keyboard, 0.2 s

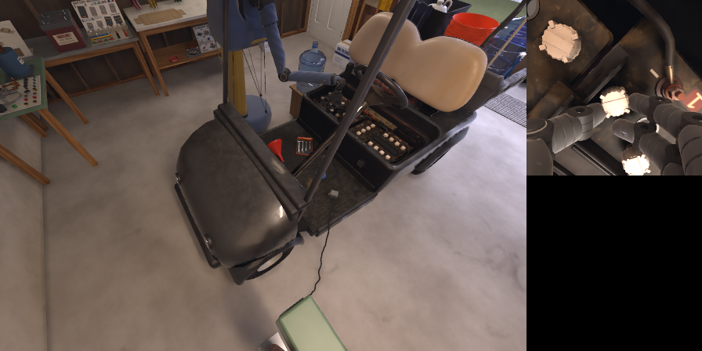R 643 1291 1697, 0 100 1, -95 -1 30, 15, tips 0 -21 176, 15 24 178, -15 9 174. Base. Camera 1822, 0 81 59, 100 0 0

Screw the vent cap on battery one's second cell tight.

> z3 thumb 0 -4 1 index 0 5 1 middle 0 3 1
